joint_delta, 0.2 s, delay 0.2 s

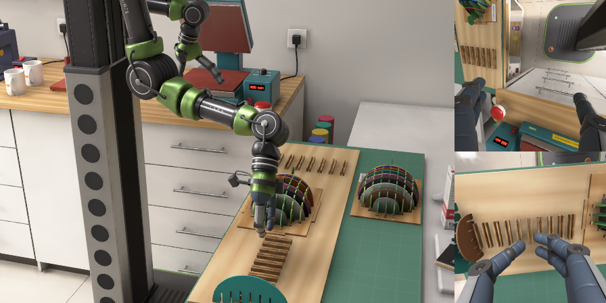R joints 14 6 77 -37 -76 -98, 475 -381 118, -1 6 -100, -1 100 6, 13, tips 0 -16 146, 12 14 147, -12 14 147. L joints 2 -60 143 -1 -105 -2, 110 222 260, 31 0 -95, -95 0 -31, 126, tips 0 75 145, 12 -74 147, -12 -74 147. Torso joints 820. Base. Camera 768 -1591 859, -27 87 -40, 96 29 -2

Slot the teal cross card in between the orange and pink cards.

R630581390484608420500t500500500i500500500m500500500 L500500500500500501500 B500500500
